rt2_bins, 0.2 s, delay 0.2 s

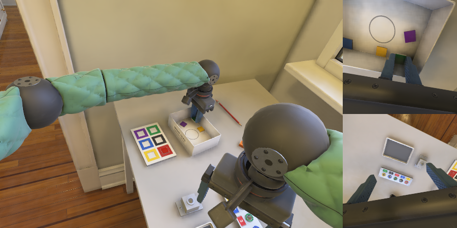R 640 -37 248, 0 0 -100, 0 100 0, 110. L 1031 217 35, 0 0 -100, 41 91 0, 22. Camera 422 -7 643, 64 35 -69, 56 -82 10

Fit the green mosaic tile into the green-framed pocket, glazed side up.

0 128 128 128 128 128 128 0 114 138 146 127 128 126 227
